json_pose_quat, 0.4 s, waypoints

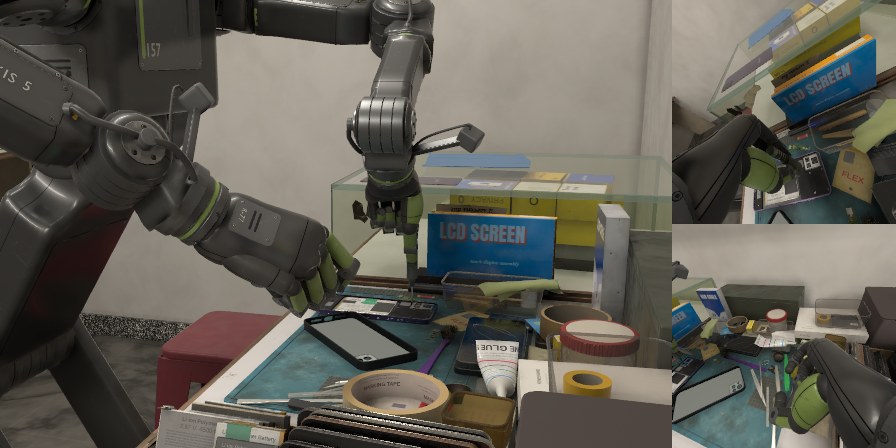R 370 -243 135, 0 65 -76, 100 0 0, 16, tips 17 25 107, 17 69 108, 6 44 74, -10 40 66, -21 39 59. L 403 91 91, 7 7 -100, 19 -98 -6, 2, tips 17 -34 124, 16 -56 126, 6 -45 62, -10 -44 55, -20 -38 54. Base. Camera 609 -901 349, -29 93 -21, 95 30 -1
{"right": {"position": [0.370, -0.243, 0.135], "rotation": [0.242, -0.664, -0.664, -0.244], "gripper": 0.016, "thumb": [0.017, 0.025, 0.107], "index": [0.017, 0.069, 0.108], "middle": [0.006, 0.044, 0.074], "ring": [-0.010, 0.040, 0.066], "little": [-0.021, 0.039, 0.059]}, "left": {"position": [0.403, 0.091, 0.091], "rotation": [0.032, -0.994, -0.093, -0.037], "gripper": 0.002, "thumb": [0.017, -0.034, 0.124], "index": [0.016, -0.056, 0.126], "middle": [0.006, -0.045, 0.062], "ring": [-0.010, -0.044, 0.055], "little": [-0.020, -0.038, 0.054]}, "base": [0.000, 0.000, 0.000]}

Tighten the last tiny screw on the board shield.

{"right": {"rotation": [0.244, -0.666, -0.662, -0.241], "middle": [0.006, 0.045, 0.073], "little": [-0.021, 0.040, 0.059]}, "left": {"position": [0.395, 0.089, 0.093], "rotation": [0.041, -0.864, -0.502, -0.019], "gripper": 0.000, "thumb": [0.018, -0.052, 0.118], "index": [0.020, -0.036, 0.118], "little": [-0.020, -0.038, 0.055]}}
